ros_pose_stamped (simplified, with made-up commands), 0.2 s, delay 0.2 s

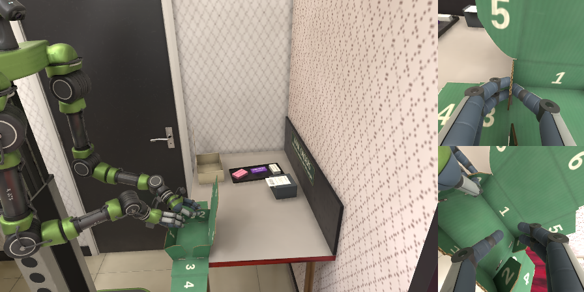R 491 -39 977, 87 8 -49, 46 -50 74, 24, tips 0 -21 146, 12 20 147, -12 20 147. L 556 102 920, 85 0 -53, 0 -100 0, 0, tips 0 6 145, 12 -7 147, -12 -7 146. Base. Camera 693 -974 1797, -2 89 -45, 100 -2 -6
right_pose: {position: {x: 0.4909, y: -0.0393, z: 0.9770}, orientation: {x: 0.737, y: 0.448, z: 0.453, w: 0.224}}
right_gripper: {position: 0.0237}
right_thumb: {thumb_x: 0.0000, thumb_y: -0.0210, thumb_z: 0.1457}
right_index: {index_x: 0.0115, index_y: 0.0196, index_z: 0.1466}
right_middle: {middle_x: -0.0115, middle_y: 0.0201, middle_z: 0.1466}
left_pose: {position: {x: 0.5556, y: 0.1016, z: 0.9204}, orientation: {x: -0.874, y: 0.000, z: -0.486, w: 0.001}}
left_gripper: {position: 0.0000}
left_thumb: {thumb_x: 0.0000, thumb_y: 0.0064, thumb_z: 0.1445}
left_index: {index_x: 0.0115, index_y: -0.0072, index_z: 0.1468}
left_middle: {middle_x: -0.0115, middle_y: -0.0074, middle_z: 0.1458}
base: {forward: 0.0000, left: 0.0000, turn_left: 0.000}

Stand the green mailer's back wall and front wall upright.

right_pose: {position: {x: 0.4733, y: -0.0422, z: 0.9954}, orientation: {x: 0.533, y: 0.644, z: 0.465, w: 0.292}}
right_gripper: {position: 0.0236}
right_thumb: {thumb_x: 0.0000, thumb_y: -0.0205, thumb_z: 0.1449}
right_index: {index_x: 0.0115, index_y: 0.0191, index_z: 0.1465}
right_middle: {middle_x: -0.0115, middle_y: 0.0202, middle_z: 0.1467}
left_pose: {position: {x: 0.5567, y: 0.1019, z: 0.9179}, orientation: {x: -0.875, y: -0.001, z: -0.485, w: 0.000}}
left_thumb: {thumb_x: 0.0000, thumb_y: -0.0167, thumb_z: 0.1315}
left_index: {index_x: 0.0115, index_y: 0.0146, index_z: 0.1349}
left_middle: {middle_x: -0.0115, middle_y: 0.0125, middle_z: 0.1352}
base: {forward: 0.0002, left: 0.0000, turn_left: 0.000}
